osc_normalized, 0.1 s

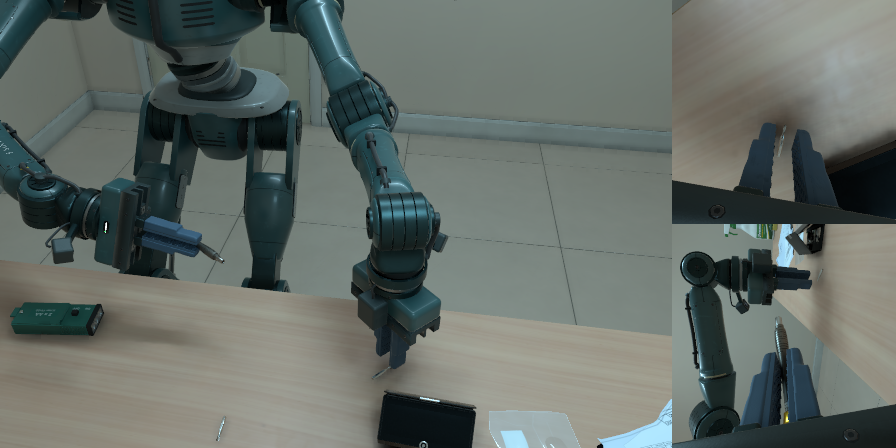R 524 171 127, 5 98 -19, 28 -19 -94, 7. L 583 449 31, -2 0 -100, 69 72 -1, 16. Camera 1139 472 631, -80 -14 -58, -17 99 0

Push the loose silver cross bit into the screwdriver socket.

[0.000, 0.000, 0.000, 0.000, 0.000, 0.000, 0.99, 0.000, -0.003, -0.004, 0.000, 0.000, 0.000, 0.71]
